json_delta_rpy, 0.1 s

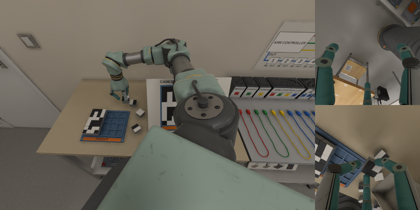R 489 -436 104, 0 -1 -100, -83 -56 0, 40, tips 0 -26 146, 26 13 146, -26 12 146. L 354 383 408, 0 0 -100, 0 -100 0, 142, tips 0 82 147, 71 -41 147, -71 -41 147. Base. Head -62 50. Camera 62 -68 671, 30 -56 -77, -88 -48 0

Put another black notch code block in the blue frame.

{"right": {"position": {"x": 2.0, "y": 12.4, "z": -0.7}, "rotation": {"roll": 0.2, "pitch": -0.4, "yaw": 7.8}, "grip": 0.18}, "left": {"position": {"x": 0.0, "y": 0.4, "z": -0.1}}}
